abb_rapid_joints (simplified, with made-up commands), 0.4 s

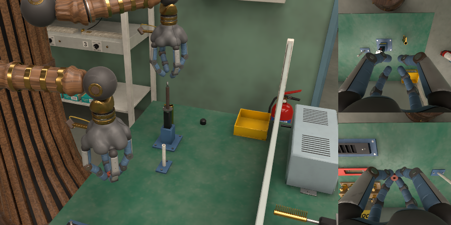R joints 22 39 -66 70 35 -88 -32, 713 -84 908, 0 0 -100, 35 94 0, 14, tips 0 -17 178, 17 0 178, 0 16 178, -17 -1 178. L joints -54 52 103 117 -50 -97 -86, 525 344 1034, 1 0 -100, -94 35 0, 32, tips 0 26 179, 26 0 179, 0 -26 179, -26 0 179. Torso joints 598. Camera 1369 -505 1550, -61 61 -50, 71 70 -1
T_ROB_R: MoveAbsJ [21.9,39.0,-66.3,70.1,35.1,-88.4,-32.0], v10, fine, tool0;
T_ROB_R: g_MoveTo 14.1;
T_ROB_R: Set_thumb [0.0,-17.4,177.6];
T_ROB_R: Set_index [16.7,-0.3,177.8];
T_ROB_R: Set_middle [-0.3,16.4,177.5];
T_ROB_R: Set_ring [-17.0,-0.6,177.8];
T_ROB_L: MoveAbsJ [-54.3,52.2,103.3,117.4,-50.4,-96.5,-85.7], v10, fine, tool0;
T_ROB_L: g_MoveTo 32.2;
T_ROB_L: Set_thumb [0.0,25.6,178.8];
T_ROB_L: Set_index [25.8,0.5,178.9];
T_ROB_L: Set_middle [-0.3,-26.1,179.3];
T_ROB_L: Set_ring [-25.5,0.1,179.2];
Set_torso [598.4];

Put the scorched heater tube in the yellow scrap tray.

T_ROB_R: g_MoveTo 0.0;
T_ROB_R: Set_thumb [0.0,1.0,166.1];
T_ROB_R: Set_index [-9.3,1.3,161.1];
T_ROB_R: Set_middle [-2.0,-6.7,162.5];
T_ROB_R: Set_ring [10.0,-4.3,159.8];
T_ROB_L: MoveAbsJ [-56.8,55.6,99.3,113.5,-54.7,-95.6,-78.4], v200, fine, tool0;
T_ROB_L: Set_thumb [0.0,25.6,177.9];
T_ROB_L: Set_index [26.1,0.5,178.1];
T_ROB_L: Set_middle [-0.4,-26.0,179.3];
T_ROB_L: Set_ring [-25.4,0.1,179.2];
